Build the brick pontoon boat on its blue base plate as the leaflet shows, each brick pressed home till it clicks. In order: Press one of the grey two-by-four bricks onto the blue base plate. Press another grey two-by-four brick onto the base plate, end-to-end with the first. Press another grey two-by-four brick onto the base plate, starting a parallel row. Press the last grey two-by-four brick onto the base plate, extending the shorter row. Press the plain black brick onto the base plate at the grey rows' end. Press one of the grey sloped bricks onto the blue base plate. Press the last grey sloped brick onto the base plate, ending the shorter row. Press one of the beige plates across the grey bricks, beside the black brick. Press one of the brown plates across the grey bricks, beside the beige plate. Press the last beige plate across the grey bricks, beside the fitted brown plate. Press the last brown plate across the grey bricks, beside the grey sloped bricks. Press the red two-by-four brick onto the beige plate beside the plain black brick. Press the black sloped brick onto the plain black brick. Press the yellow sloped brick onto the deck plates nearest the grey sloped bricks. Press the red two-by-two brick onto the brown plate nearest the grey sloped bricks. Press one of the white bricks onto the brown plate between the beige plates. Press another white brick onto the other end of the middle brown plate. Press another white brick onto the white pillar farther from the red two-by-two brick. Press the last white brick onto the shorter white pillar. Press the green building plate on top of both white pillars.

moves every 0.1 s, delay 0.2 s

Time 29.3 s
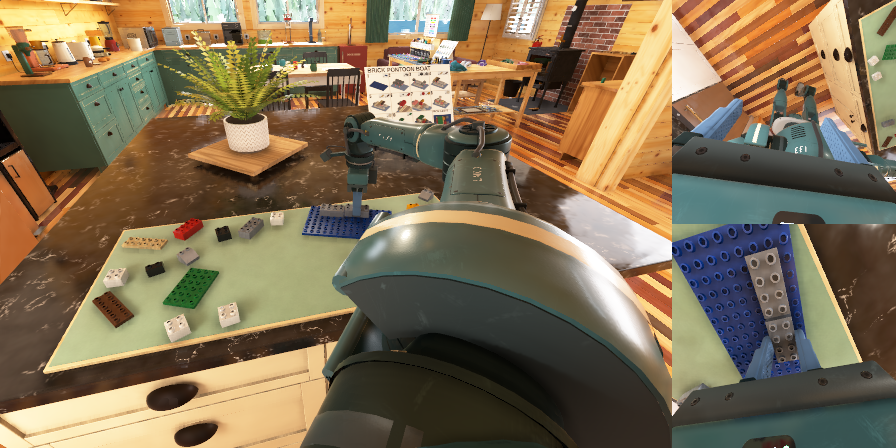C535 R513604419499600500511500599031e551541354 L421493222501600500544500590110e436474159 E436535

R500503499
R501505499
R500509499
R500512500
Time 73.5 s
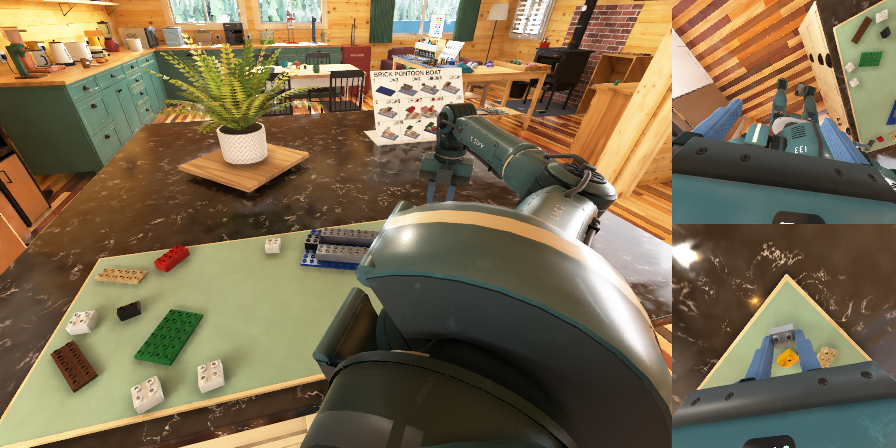C535 R562597411499600501595501468031e576548337 L421493222501600500544500590110e436474159 E436535

R477496478499468500500e508503490
R477498477499468500500e507506490
R477499477499468501500
R476500477500469501500
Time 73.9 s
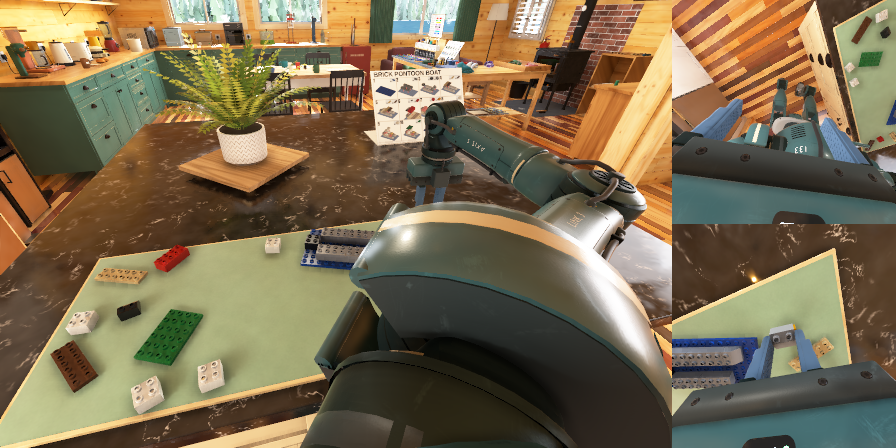C535 R552594401499600500599501516031e581548332 L421493222501600500544500590110e436474159 E436535

R476500477500469500500
R477500477499468500500e504503494
R477501478499468500500
R476501477499468501500
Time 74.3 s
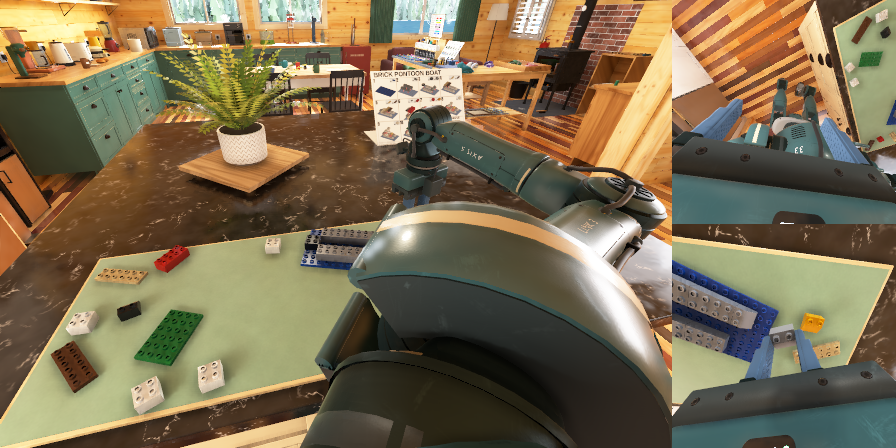C535 R542594391499600501581500559031e584549328 L421493222501600500544500590110e436474159 E436535

R476502476499468500500e502501497
R477502477500468501500
R479504479500470501500
R482506482499474500500
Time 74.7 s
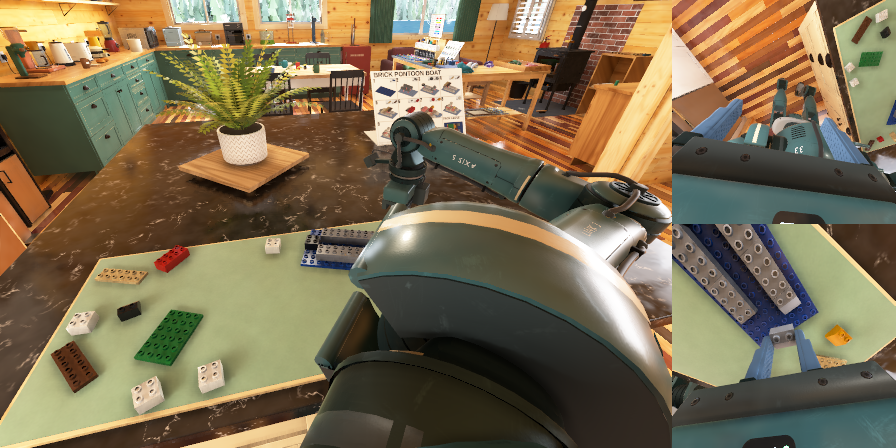C535 R532595380499600500544500590031e585550327 L421493222501600500544500590110e436474159 E436535

R487507488499482500500
R493508494500491500500e500503500
R498506498500497500500
hold
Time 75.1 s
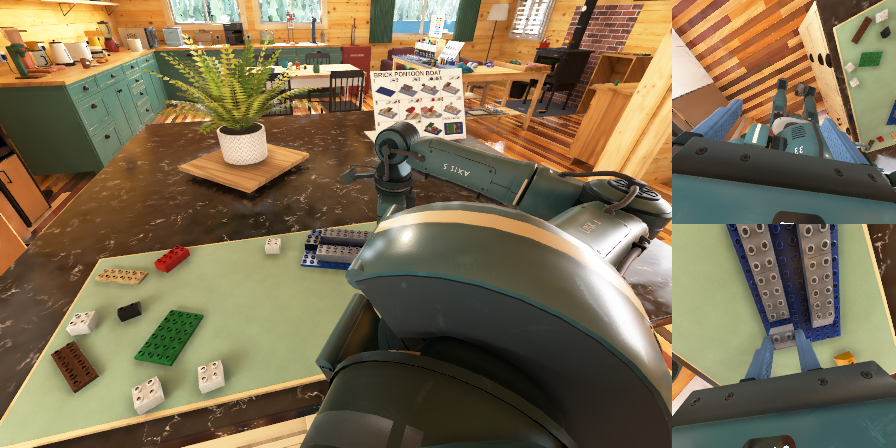C535 R525597374499600500512501599031e585549327 L421493222501600500544500590110e436474159 E436535

hold
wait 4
R500503500
R499506500
R500509500
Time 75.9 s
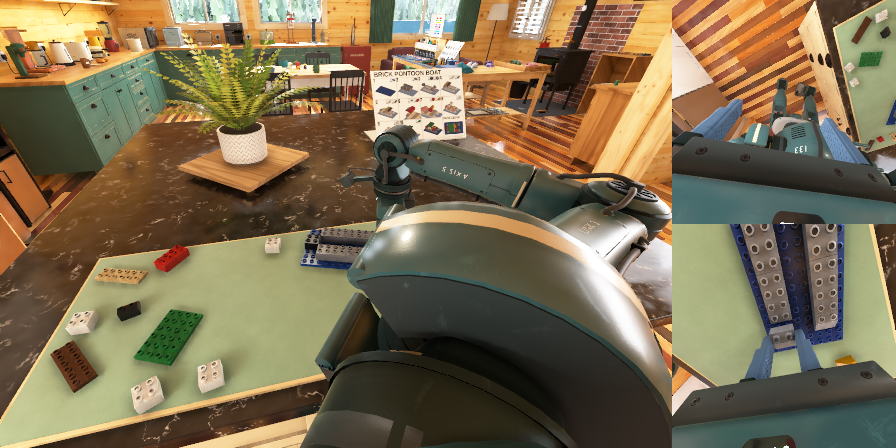C535 R525598374499600500511501599031e585550327 L421493222501600500544500590110e436474159 E436535

R500510501
R500508500
R500507500
R500506500
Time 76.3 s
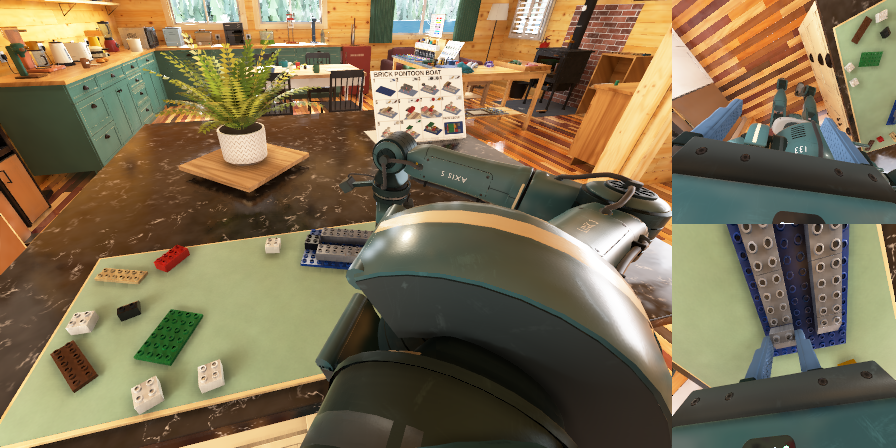C535 R525601374499600499511501599031e585549327 L421493222501600500544500590110e436474159 E436535

R500506500
R499503500
R498502501
R498502500
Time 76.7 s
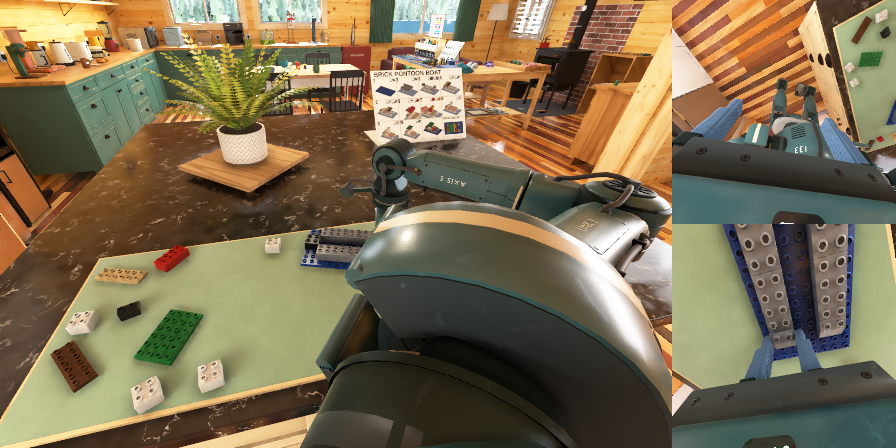C535 R525604374499600500511501599031e585549327 L421493222501600500544500590110e436474159 E436535

R500503498
R500505499
R500509500
R500512500e499505500
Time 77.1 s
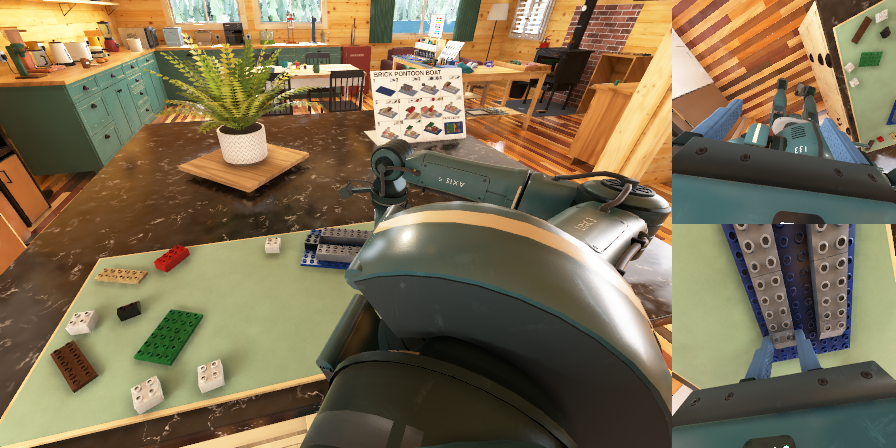C535 R525604374499600500512500599031e585549327 L421493222501600500544500590110e436474159 E436535

R500512500e499505500
R500513500
hold
hold
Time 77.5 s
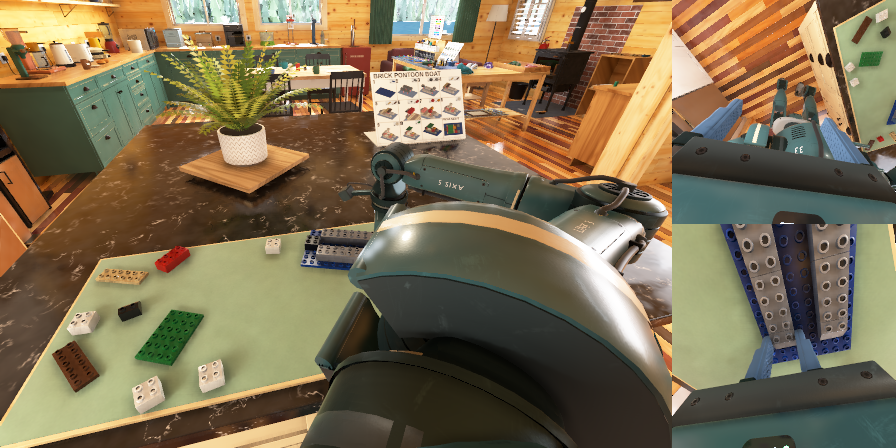C534 R525606374499600500512500599031e584550328 L421493222501600500544500590110e436474159 E436535

hold
R501510500
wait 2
R501506500
R501502500499500500510
R501501500
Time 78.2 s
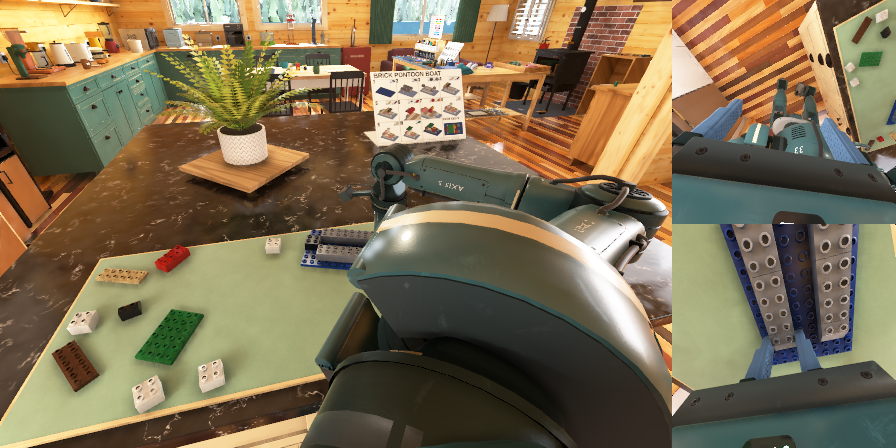C535 R525606374499600500511500599031e585550328 L421493222501600500544500590110e436474159 E436535

R500500500
hold
R500498500
R500494500
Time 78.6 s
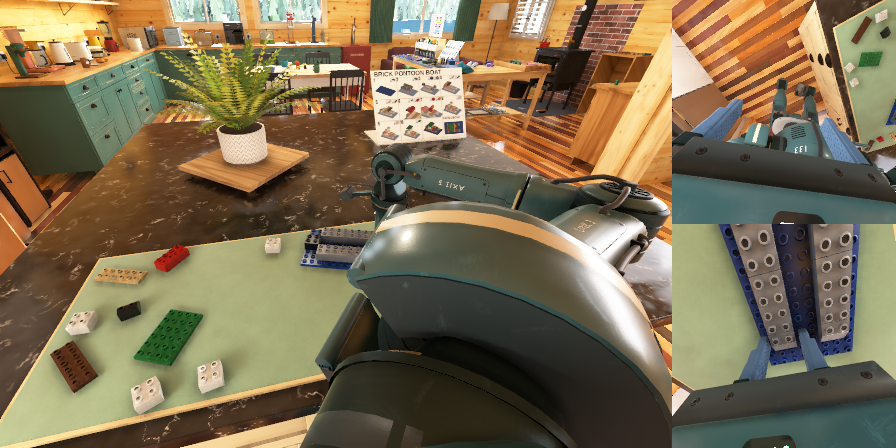C535 R525606374499600499511501599041e585550327 L421493222501600500544500590110e436474159 E436535

R500488500
R500483500
R500482500
R499485500
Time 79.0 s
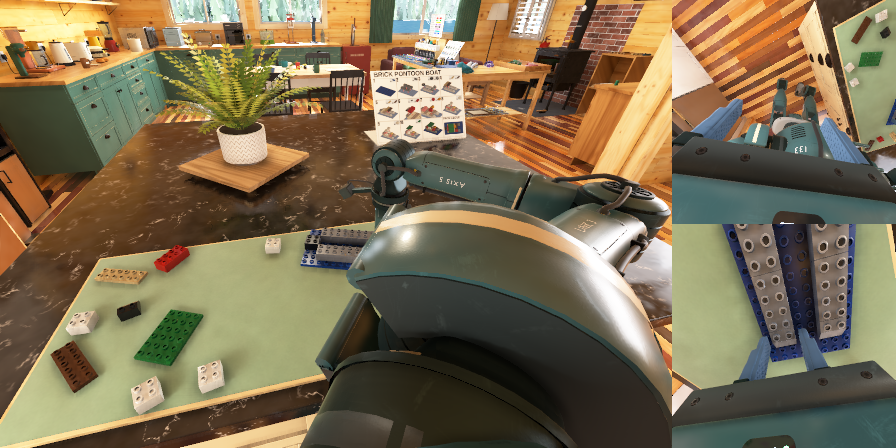C535 R525603374499600500511501599041e585550327 L421493222501600500544500590110e436474159 E436535

R499490500e498503502
R500495500e499502501
Re500501500
hold
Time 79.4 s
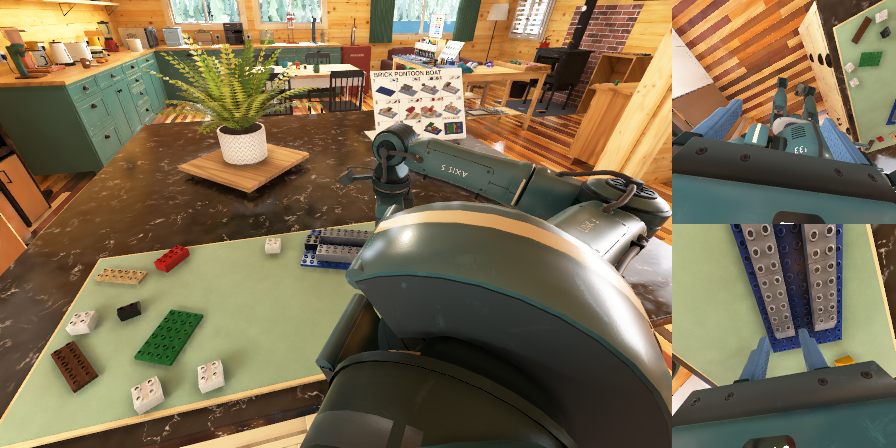C535 R525597374499600499511501599041e584549328 L421493222501600500544500590110e436474159 E436535

hold
B500501500
B506505500
B515513500
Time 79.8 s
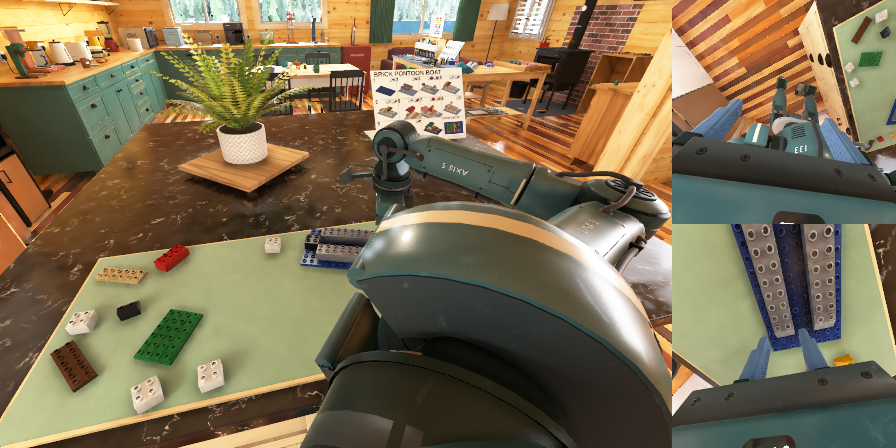C535 R525596374499600499511501599041e584549328 L421493222501600500544500590110e436474159 E436535

B525521500
B531527500
B533528501
B530525501
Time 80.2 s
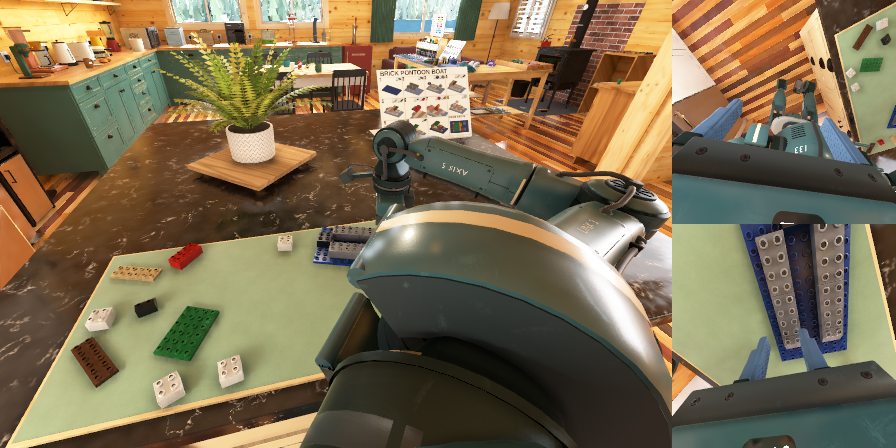C535 R525596374499600499511501599041e586549328 L421492222501600500544500590110e439474159 E436535

B523518500
B512510500
hold
hold
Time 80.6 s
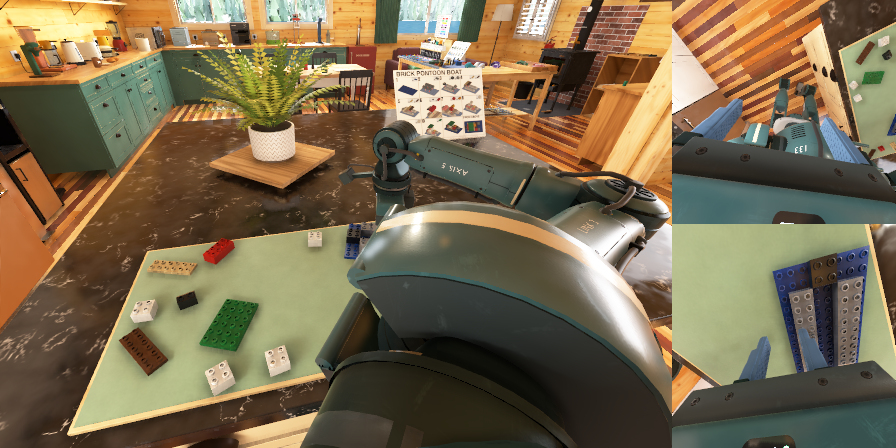C535 R525596374499600500511501599041e586549328 L421493222501600500544500590110e438474159 E436535

hold
R499500500
hold
hold
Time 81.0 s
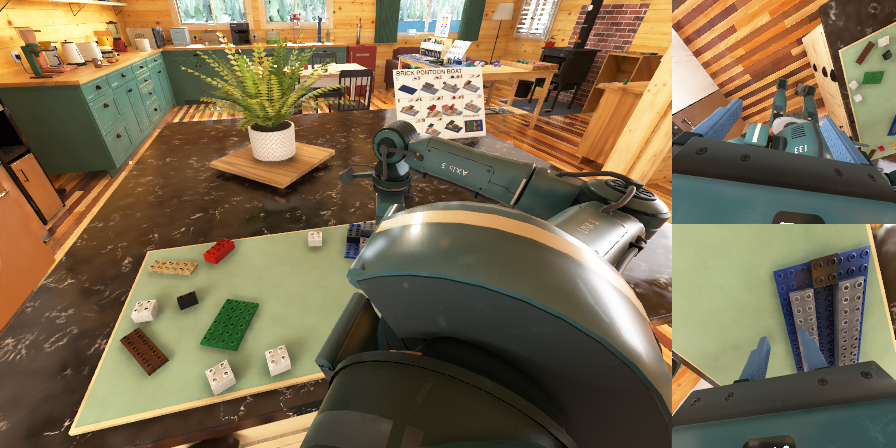C535 R525596374499600499511501599041e584549328 L421492222501600500544500590110e436474159 E436535

hold
hold
R498499500500501500540
R492497500500503500540
